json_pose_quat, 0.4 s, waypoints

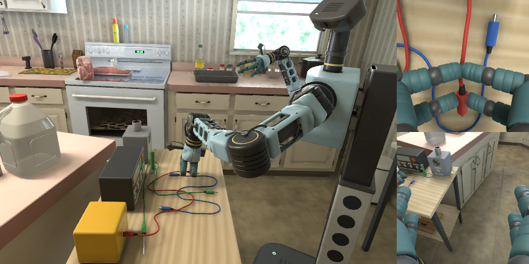R 465 -269 343, 60 72 -36, 76 -65 -4, 112, tips 19 -66 131, 19 66 131, -19 66 131, -19 -66 131. L 446 311 30, 19 3 -98, 56 -82 8, 0, tips 19 5 109, 19 -7 109, -19 -11 107, -19 10 108. Base. Camera -5 1040 567, 45 -81 -39, -87 -50 4
{"right": {"position": [0.465, -0.269, 0.343], "rotation": [0.252, -0.754, -0.332, -0.508], "gripper": 0.112, "thumb": [0.019, -0.066, 0.131], "index": [0.019, 0.066, 0.131], "middle": [-0.019, 0.066, 0.131], "ring": [-0.019, -0.066, 0.131]}, "left": {"position": [0.446, 0.311, 0.030], "rotation": [0.013, 0.950, 0.297, 0.094], "gripper": 0.000, "thumb": [0.019, 0.005, 0.109], "index": [0.019, -0.007, 0.109], "middle": [-0.019, -0.011, 0.107], "ring": [-0.019, 0.010, 0.108]}, "base": [0.000, 0.000, 0.000]}

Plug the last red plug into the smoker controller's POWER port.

{"right": {"position": [0.465, -0.270, 0.343]}, "left": {"position": [0.449, 0.315, 0.060], "rotation": [-0.003, 0.985, 0.125, 0.116], "thumb": [0.019, -0.005, 0.101], "index": [0.019, 0.008, 0.096], "middle": [-0.019, 0.002, 0.097], "ring": [-0.019, -0.003, 0.097]}}
